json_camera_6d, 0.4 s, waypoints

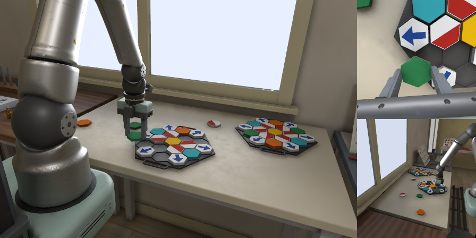R -150 52 895, -4 92 39, 93 17 -32, 53. Base. Camera 1295, 3 -92 -39
{"arm": {"position": [-0.150, 0.052, 0.895], "rotation": [0.357, -0.352, 0.866, 0.934, 0.171, -0.315], "gripper": 0.053}, "base": [0.000, 0.000, 0.000]}

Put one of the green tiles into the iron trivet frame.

{"arm": {"position": [-0.118, 0.056, 0.899], "rotation": [0.365, -0.350, 0.863, 0.931, 0.166, -0.326], "gripper": 0.045}, "base": [0.000, 0.000, 0.000]}
